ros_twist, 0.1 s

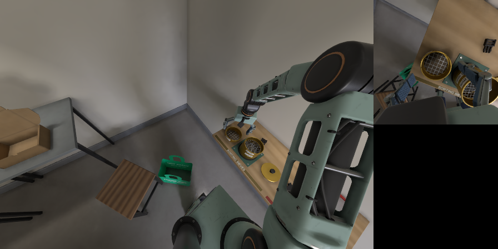R 454 299 895, 1 0 -100, 54 -84 1, 126. Base. Camera -35 189 1563, 35 42 -84, 77 -64 0

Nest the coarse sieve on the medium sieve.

twist: {linear: {x: 0.000, y: 0.000, z: 0.000}, angular: {x: -0.01, y: 0.02, z: 0.02}}
gripper: {position: 0.126}
cmd_vel: {linear: {x: 0.000, y: 0.000}, angular: {z: 0.00}}
